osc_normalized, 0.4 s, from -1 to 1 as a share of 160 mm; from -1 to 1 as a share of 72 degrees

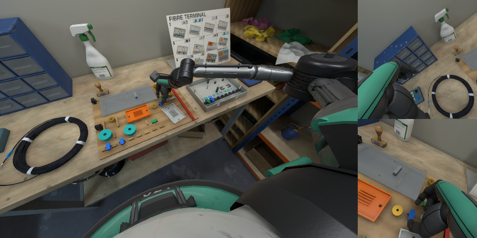R 509 -69 950, -7 28 -96, 98 19 -1, 20, tips 15 22 124, 15 72 125, 7 44 74, -10 40 66, -21 39 59. L 361 378 1301, 0 -1 -100, -99 -16 0, 96, tips 15 12 123, 21 -106 124, 4 -106 125, -13 -107 122, -28 -104 102. Base. Head -18 52. Camera 94 -23 1365, 54 -19 -82, -30 -95 2

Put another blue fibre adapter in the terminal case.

[0.000, -0.001, -0.115, 0.000, 0.000, 0.000, 0.57, 0.000, 0.000, 0.000, 0.000, 0.000, 0.000, 0.000, 0.000, 0.000, 0.000, 0.000, 0.000, 0.000, 0.000, 0.000, 0.000, 0.000, 0.000, 0.000, 0.000, 0.000, -1.00, 0.000, 0.000, 0.000, 0.000, 0.000, 0.000, 0.000, 0.000, 0.000, 0.000, 0.000, 0.000, 0.000, 0.000, 0.000, 0.000, 0.000, 0.000, 0.000, 0.000]
